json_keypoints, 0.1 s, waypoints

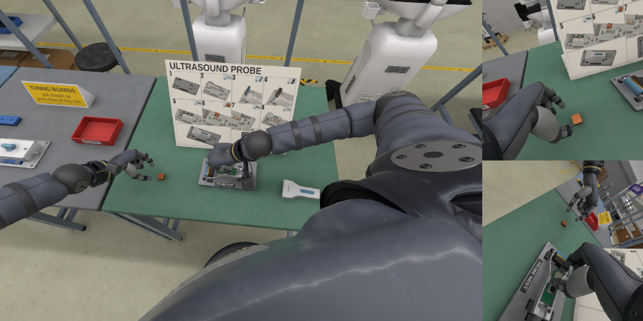R 412 -118 46, 16 -5 -99, 55 84 4, 2, tips 17 34 124, 16 58 126, 7 45 63, -10 43 56, -22 41 51. L 515 99 54, -19 -36 -91, -89 46 0, 20, tips 15 -22 125, 15 -72 125, 6 -43 75, -10 -40 66, -21 -39 59. Base. Head -28 61. Camera 108 -31 666, 42 -23 -88, -47 -88 0
{"right": {"points": [392.6, -111.7, 164.1, 405.6, -127.4, 45.3, 417.8, -108.7, 46.2], "thumb": [16.9, 34.4, 124.2], "index": [16.0, 58.2, 125.5], "middle": [6.7, 45.1, 62.5], "ring": [-9.9, 43.0, 55.9], "little": [-21.6, 41.4, 51.1]}, "left": {"points": [537.7, 142.6, 163.4, 497.3, 108.6, 53.8, 533.2, 90.0, 53.8], "thumb": [14.9, -22.1, 124.5], "index": [15.0, -71.9, 125.2], "middle": [6.2, -43.3, 74.5], "ring": [-9.8, -40.1, 66.4], "little": [-21.0, -39.0, 59.4]}, "base": [0.0, 0.0, 0.000], "head": [-0.491, 1.068]}

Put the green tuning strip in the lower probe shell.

{"right": {"points": [410.9, -123.6, 158.7, 407.8, -127.7, 38.4, 419.0, -110.8, 39.3], "thumb": [16.7, 46.4, 120.2], "index": [17.5, 47.4, 121.9], "middle": [6.6, 45.1, 62.4], "ring": [-10.0, 43.2, 55.7], "little": [-20.9, 40.7, 52.0]}, "left": {"points": [537.8, 143.2, 163.6, 497.5, 109.2, 53.9, 533.3, 90.7, 53.9], "thumb": [14.7, -22.0, 124.5], "index": [14.3, -71.5, 125.3], "middle": [6.3, -43.4, 75.0], "ring": [-10.0, -41.0, 66.1], "little": [-21.9, -39.0, 59.5]}, "head": [-0.484, 1.067]}
